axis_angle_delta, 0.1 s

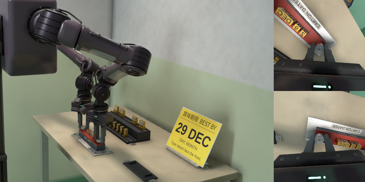R 341 -31 906, 1 0 -100, -30 96 0, 27. L 342 144 906, 0 0 -100, -67 74 0, 25. Base. Camera -332 -1431 1513, 50 83 -24, 86 -51 5

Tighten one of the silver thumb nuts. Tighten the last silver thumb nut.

right position: 0.0 0.0 0.0; rotation: 0.00 0.01 -1.00 27.5; gripper: 0.0
left position: 0.2 0.1 -0.1; rotation: 0.00 0.00 -1.00 27.5; gripper: 0.0
base: 0.0 0.0 0.0
